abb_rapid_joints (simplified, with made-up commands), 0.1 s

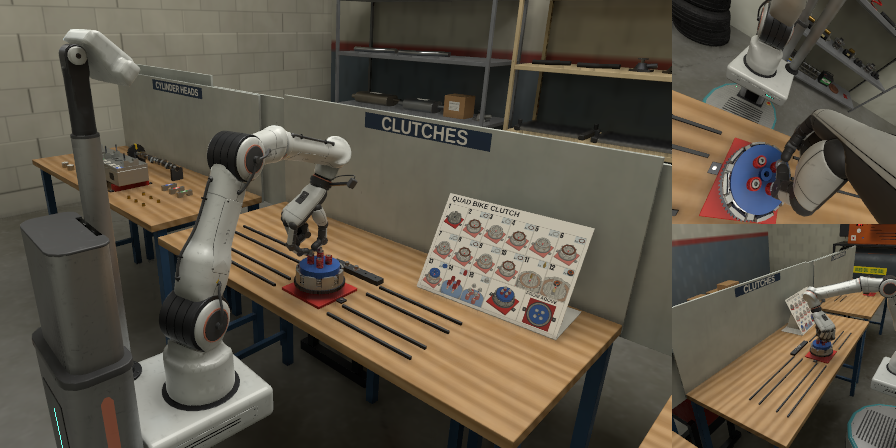R joints -17 20 86 -29 121 167, 508 162 122, 17 -5 -98, -97 19 -18, 0, tips 25 52 155, 26 80 157, 9 64 89, -14 61 80, -31 59 72. Torso joints 389. Base. Camera -380 -932 755, 62 69 -36, 75 -66 2
MoveAbsJ [-17.5,19.8,86.4,-29.4,121.0,166.6], v10, fine, tool0;
g_MoveTo 0.0;
Set_thumb [25.1,52.0,154.6];
Set_index [26.3,80.3,157.0];
Set_middle [8.8,63.5,88.9];
Set_ring [-14.3,61.2,79.6];
Set_little [-31.1,59.1,72.3];
Set_torso [388.7];
Set_base [0.0,0.0,0.0];

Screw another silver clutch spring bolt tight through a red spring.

MoveAbsJ [-17.5,19.4,86.7,-28.8,120.2,166.7], v30, fine, tool0;
Set_thumb [25.0,50.9,154.6];
Set_index [25.8,81.8,157.0];
Set_middle [8.8,63.2,89.2];
Set_ring [-14.7,61.9,79.6];
Set_little [-30.4,58.9,73.0];
Set_base [0.1,0.1,0.0];
